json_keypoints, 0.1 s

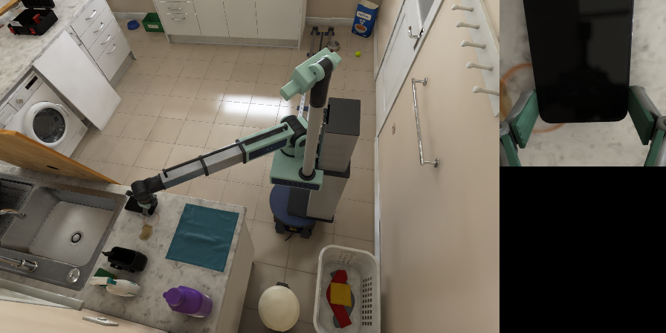R 730 509 33, 20 0 -98, -3 -100 0, 81. Base. Camera -40 925 1323, 20 -49 -85, -97 -22 -10
{"arm": {"points": [706.1, 509.1, 150.7, 731.6, 559.3, 33.3, 728.0, 458.0, 32.9]}, "base": [0.0, 0.0, 0.000]}

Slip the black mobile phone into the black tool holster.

{"arm": {"points": [712.4, 520.3, 193.9, 733.5, 569.9, 78.3, 722.8, 484.9, 71.9]}, "base": [0.0, -0.3, 0.000]}
